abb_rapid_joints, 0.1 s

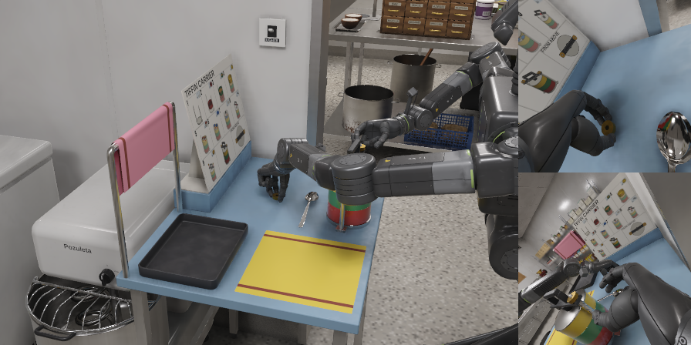R joints 15 93 -48 132 -110 -18 -100, 364 -198 988, 13 97 -21, 99 -13 0, 40, tips 15 20 124, 24 75 125, 6 74 125, -10 41 66, -21 39 59. L joints 80 5 -93 57 74 -42 12, 606 -88 836, 2 -2 -100, -71 71 -3, 20, tips 15 -26 125, 24 -62 125, 6 -62 126, -10 -40 60, -21 -40 54. Torso joints 279. Base. Camera 234 1314 1642, 26 -85 -45, -96 -29 0
T_ROB_R: MoveAbsJ [15.2,93.0,-47.8,131.7,-109.8,-18.2,-100.3], vmax, fine, tool0;
T_ROB_R: g_MoveTo 39.8;
T_ROB_R: Set_thumb [14.6,19.7,124.3];
T_ROB_R: Set_index [24.1,74.7,125.4];
T_ROB_R: Set_middle [6.4,74.3,125.1];
T_ROB_R: Set_ring [-9.9,40.6,65.9];
T_ROB_R: Set_little [-21.2,39.3,59.3];
T_ROB_L: MoveAbsJ [80.1,4.6,-92.8,56.8,73.7,-41.6,12.4], vmax, fine, tool0;
T_ROB_L: g_MoveTo 20.5;
T_ROB_L: Set_thumb [15.3,-26.4,124.6];
T_ROB_L: Set_index [23.9,-62.0,125.3];
T_ROB_L: Set_middle [5.9,-61.8,125.8];
T_ROB_L: Set_ring [-9.5,-40.5,60.2];
T_ROB_L: Set_little [-20.9,-39.5,54.2];
Set_torso [279.2];
Set_base [0.0,0.0,0.0];

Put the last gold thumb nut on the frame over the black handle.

T_ROB_R: g_MoveTo 40.1;
T_ROB_R: Set_thumb [14.9,20.0,124.3];
T_ROB_R: Set_index [24.0,74.8,125.4];
T_ROB_R: Set_middle [6.4,74.0,125.1];
T_ROB_R: Set_ring [-10.0,40.6,65.5];
T_ROB_R: Set_little [-20.9,39.4,59.4];
T_ROB_L: MoveAbsJ [80.1,4.7,-92.8,56.9,73.5,-41.5,12.6], vmax, fine, tool0;
T_ROB_L: g_MoveTo 5.7;
T_ROB_L: Set_thumb [16.1,-36.2,122.1];
T_ROB_L: Set_index [23.2,-58.2,124.2];
T_ROB_L: Set_middle [5.7,-56.9,124.2];
T_ROB_L: Set_ring [-9.6,-40.5,58.4];
T_ROB_L: Set_little [-20.7,-39.5,53.2];
